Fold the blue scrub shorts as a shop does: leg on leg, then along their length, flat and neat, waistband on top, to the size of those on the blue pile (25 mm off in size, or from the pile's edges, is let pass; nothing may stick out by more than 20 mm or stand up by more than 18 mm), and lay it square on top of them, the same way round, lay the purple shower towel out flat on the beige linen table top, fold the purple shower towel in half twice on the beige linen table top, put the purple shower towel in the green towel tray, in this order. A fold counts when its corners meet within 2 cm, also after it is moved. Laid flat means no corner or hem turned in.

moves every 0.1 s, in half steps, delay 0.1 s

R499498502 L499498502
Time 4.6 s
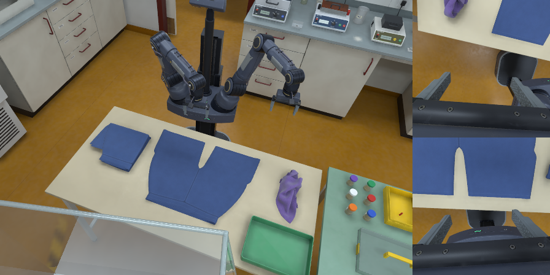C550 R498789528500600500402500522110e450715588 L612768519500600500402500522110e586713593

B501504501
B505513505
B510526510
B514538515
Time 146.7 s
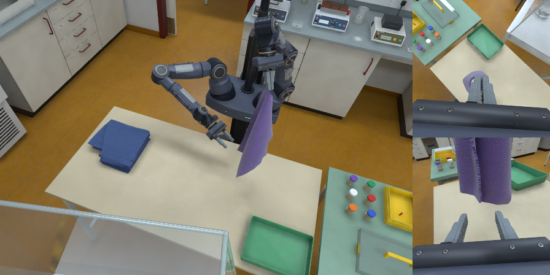C550 R546808494570538440435500424050e448756574 L571687469519585451407500464002e599691538

hold
R503498501
hold
hold
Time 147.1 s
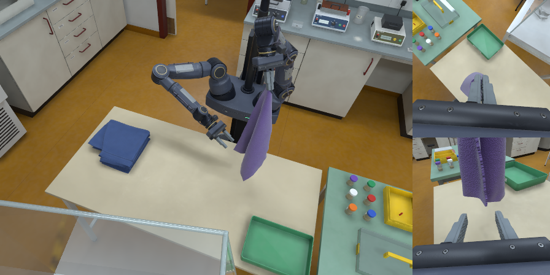C550 R546808494570538440435500424050e448755574 L571687469519585451407500464002e599691538

hold
hold
hold
hold
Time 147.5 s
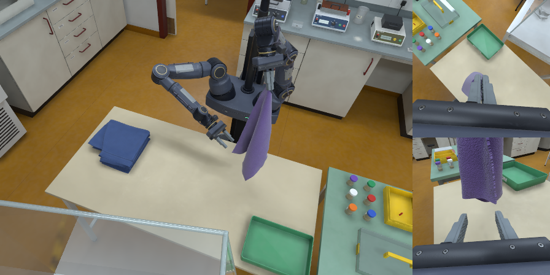C550 R546808494570538440435500424050e448755574 L571687469519585451407500464002e599691538

hold
hold
hold
hold
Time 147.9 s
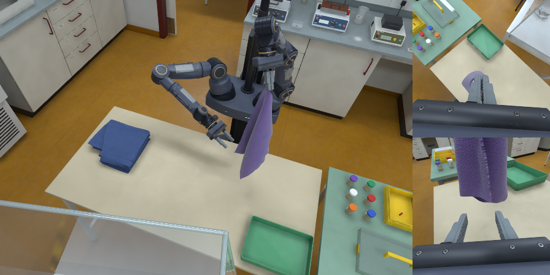C550 R546808494570538440435500424050e448755574 L571687469519585451407500464002e599691538

hold
hold
hold
hold
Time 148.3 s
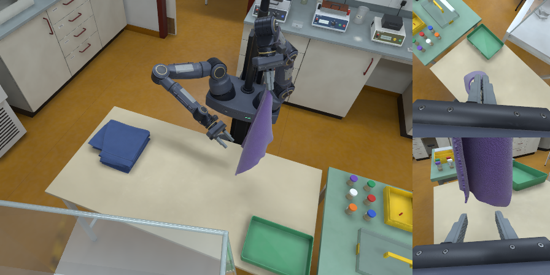C550 R546808494570538440435500424050e448755574 L571687469519585450407500464002e599691538

hold
hold
hold
hold
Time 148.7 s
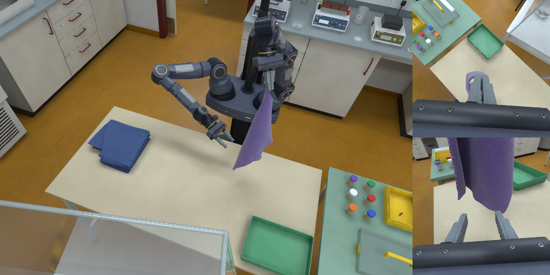C550 R546808494570538440435500424050e448755574 L571687469519585450407500464002e599691538

hold
hold
hold
hold
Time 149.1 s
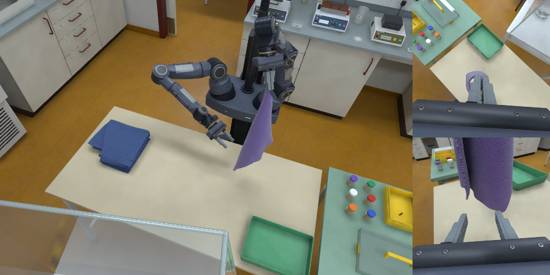C550 R546808494570538440435500424050e448755574 L571687469519585450407500464002e599691538

hold
hold
hold
hold
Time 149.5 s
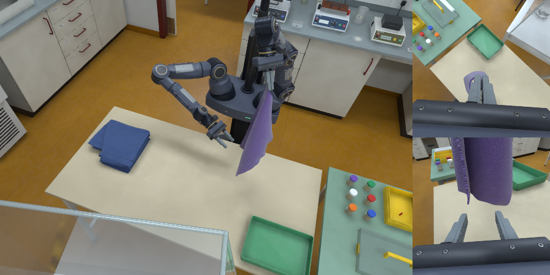C550 R546808494570538440435500424050e448755574 L571687469519585450407500464002e599691538

hold
hold
hold
hold
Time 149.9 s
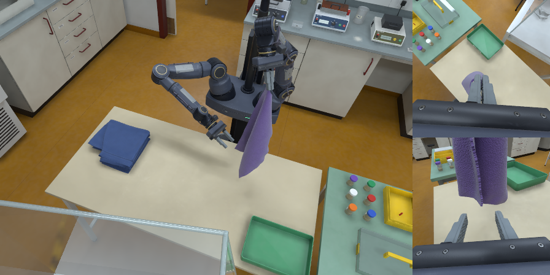C550 R546808494570538440435500424050e448755574 L571687469519585450407500464002e599691538

hold
hold
hold
hold
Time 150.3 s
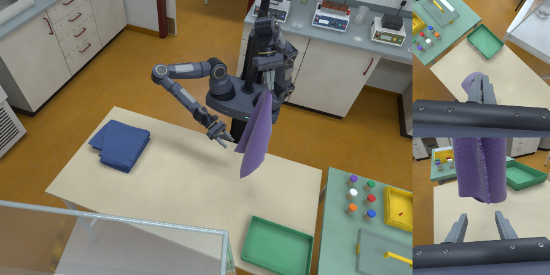C550 R546808494570538440435500424050e448755574 L571687469519585450407500464002e599691538

hold
hold
hold
hold
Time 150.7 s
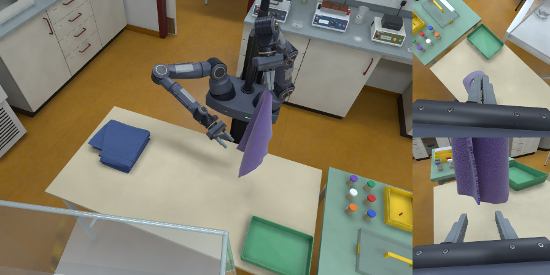C550 R546808494570538440435500424050e448755574 L571687469519585450407500464002e599691538

hold
hold
hold
hold
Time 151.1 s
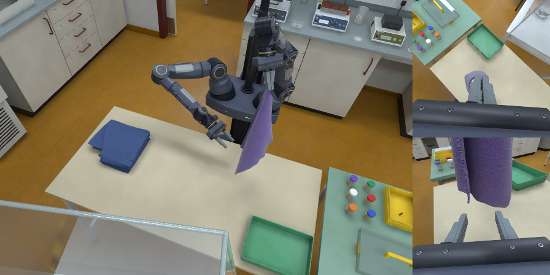C550 R546808494570538440435500424050e448755574 L571687469519585450407500464002e599691538

hold
hold
hold
hold
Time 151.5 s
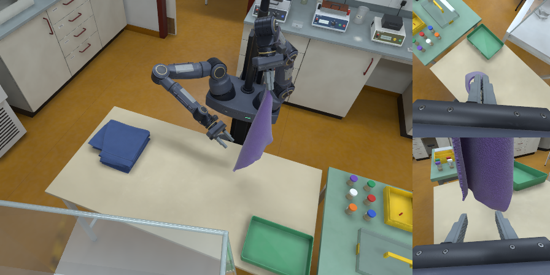C550 R546808494570538440435500424050e448755574 L571687469519585450407500464002e599691538

hold
hold
hold
hold
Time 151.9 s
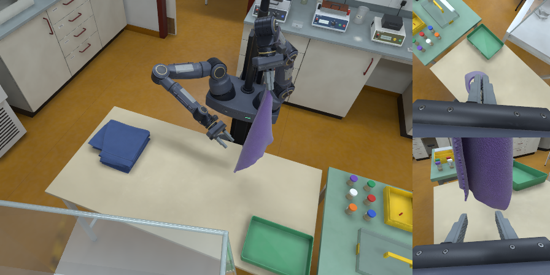C550 R546808494570538440435500424050e448755574 L571687469519585450407500464002e599691538

hold
hold
hold
hold
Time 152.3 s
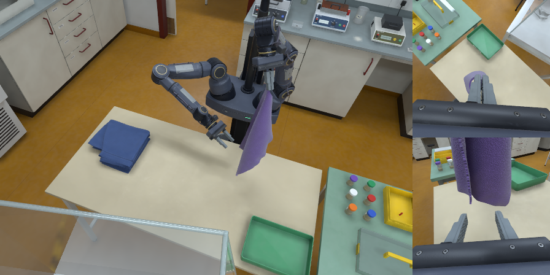C550 R546808494570538440435500424050e448755574 L571687469519585450407500464002e599691538

hold
hold
hold
hold
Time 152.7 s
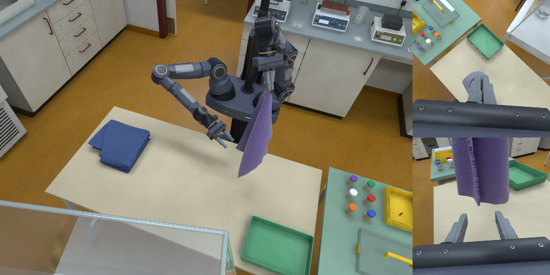C550 R546808494570538440435500424050e448755574 L571687469519585450407500464002e599691538

hold
hold
hold
hold
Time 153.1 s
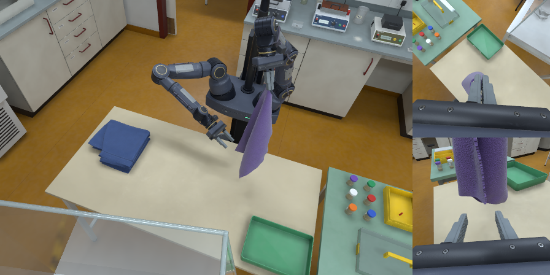C550 R546808494570538440435500424050e448755574 L571687469519585450407500464002e599691538

hold
hold
hold
hold
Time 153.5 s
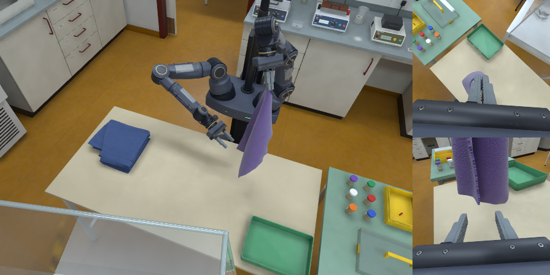C550 R546808494570538440435500424050e448755574 L571687469519585450407500464002e599691538

hold
hold
hold
hold
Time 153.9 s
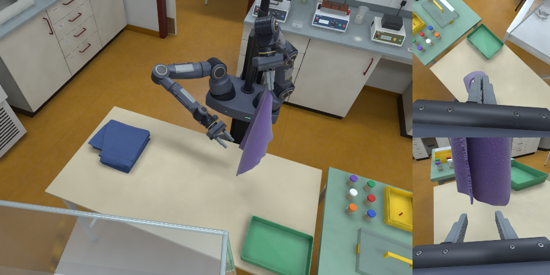C550 R546808494570538440435500424050e448755574 L571687469519585450407500464002e599691538

hold
hold
hold
hold
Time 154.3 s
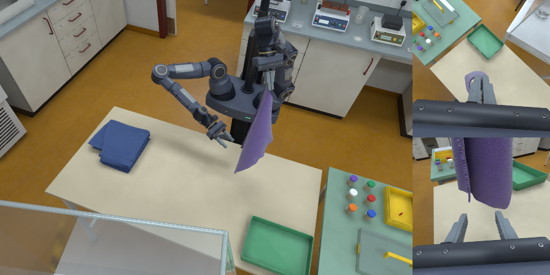C550 R546808494570538440435500424050e448755574 L571687469519585450407500464002e599691538

hold
hold
hold
hold
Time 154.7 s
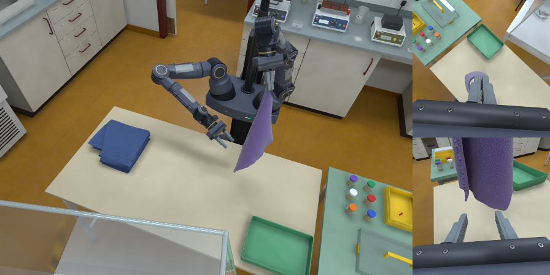C550 R546808494570538440435500424050e448755574 L571687469519585450407500464002e599691538

hold
hold
hold
hold
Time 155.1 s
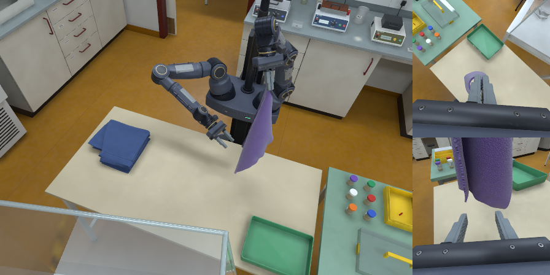C550 R546808494570538440435500424050e448755574 L571687469519585450407500464002e599691538

hold
hold
hold
hold
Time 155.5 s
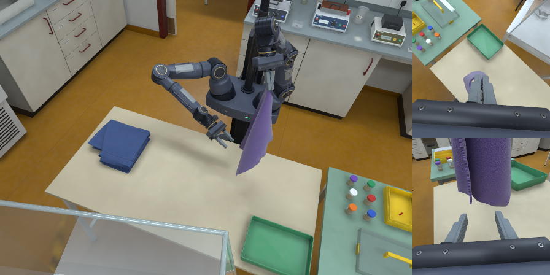C550 R546808494570538440435500424050e448755574 L571687469519585450407500464002e599691538

hold
hold
hold
hold
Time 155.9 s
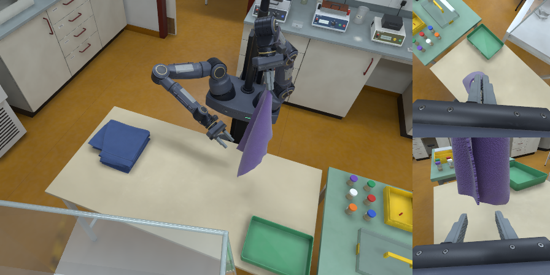C550 R546808494570538440435500424050e448755574 L571687469519585450407500464002e599691538

hold
hold
hold
hold
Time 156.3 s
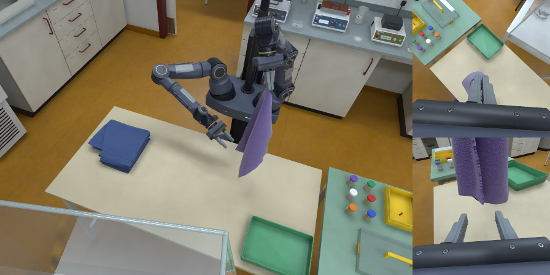C550 R546808494570538440435500424050e448755574 L571687469519585450407500464002e599691538

hold
hold
hold
hold
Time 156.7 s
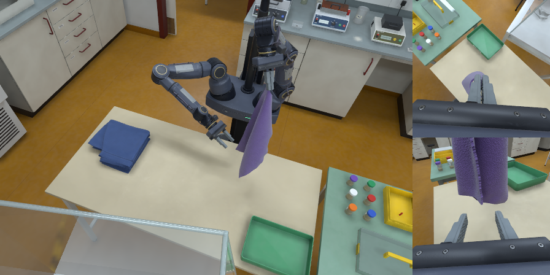C550 R546808494570538440435500424050e448755574 L571687469519585450407500464002e599691538

hold
hold
hold
hold
